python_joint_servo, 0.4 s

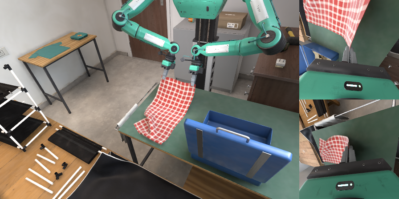R joints 71 21 -128 117 -149 82 31, 401 -110 900, 40 -18 -90, -91 0 -41, 2. L joints 58 31 -114 119 20 -80 18, 399 96 901, 41 1 -91, -91 0 -41, 2. Torso joints 849. Base. Camera 1303 418 1610, -61 -46 -65, -52 85 -11
right.servo_j([1.234, 0.358, -2.237, 2.034, -2.597, 1.438, 0.536])
right.gripper.move(0.002)
left.servo_j([1.019, 0.534, -1.990, 2.073, 0.357, -1.389, 0.312])
left.gripper.move(0.002)
torso.move(0.849)
base.move(0.000, 0.000, 0.000)

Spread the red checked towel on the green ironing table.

right.servo_j([1.107, 0.318, -2.300, 1.987, -2.734, 1.472, 0.633])
right.gripper.move(0.000)
left.servo_j([0.908, 0.499, -2.066, 2.024, 0.192, -1.397, 0.403])
left.gripper.move(0.000)
